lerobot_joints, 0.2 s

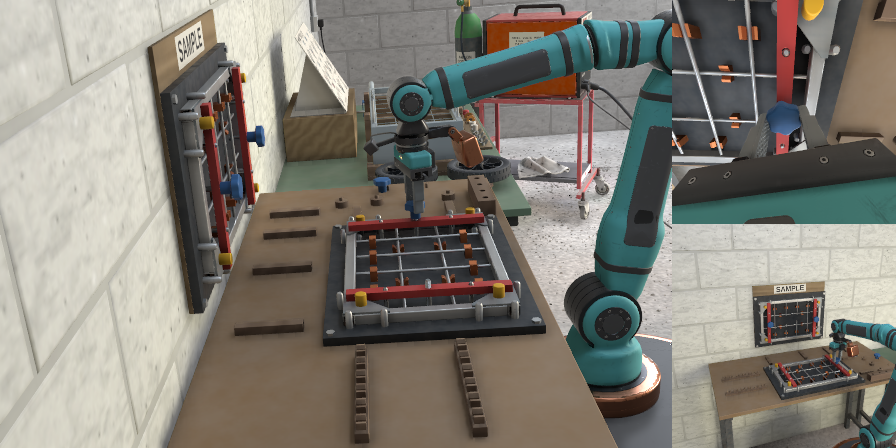R joints -9 -18 120 0 78 169, 461 65 88, -1 0 -100, 34 -94 0, 41. Camera 380 1728 663, 14 -93 -34, -99 -12 -8
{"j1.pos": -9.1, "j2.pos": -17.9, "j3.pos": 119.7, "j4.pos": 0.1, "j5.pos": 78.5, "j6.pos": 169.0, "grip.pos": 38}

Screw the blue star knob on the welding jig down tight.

{"j1.pos": -9.1, "j2.pos": -18.0, "j3.pos": 119.8, "j4.pos": 0.2, "j5.pos": 78.1, "j6.pos": 168.9, "grip.pos": 45}
